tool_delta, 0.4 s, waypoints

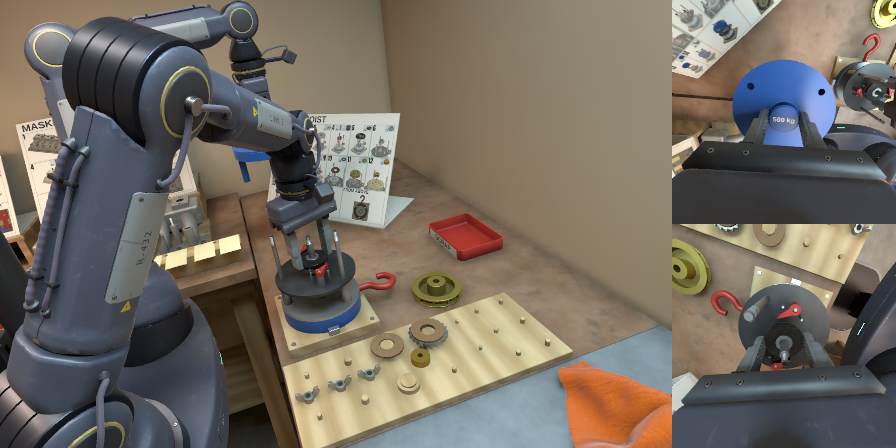R -104 381 647, 0 100 0, -78 0 -63, 54. L -189 212 893, 0 100 0, 28 0 -96, 43. Base. Camera 525, -7 45 89, 99 16 0

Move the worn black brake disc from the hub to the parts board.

R509501428500500500490 L500500498500500500490 B500500500
